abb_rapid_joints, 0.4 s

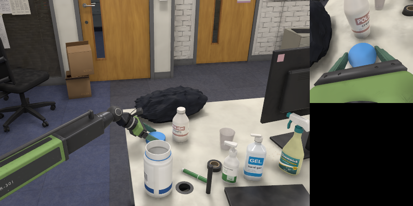R joints 45 173 -35 -52 -132, 571 -684 24, 12 -76 -64, -99 -16 0, 95. Torso joints 419. Camera -613 -529 837, 88 -11 -46, -13 -99 -1
MoveAbsJ [45.0,173.4,-34.9,-51.8,-131.8], vmax, fine, tool0;
g_MoveTo 95.4;
Set_torso [418.9];

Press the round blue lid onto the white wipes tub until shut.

MoveAbsJ [45.0,173.7,-34.8,-51.9,-131.9], vmax, fine, tool0;
g_MoveTo 85.0;
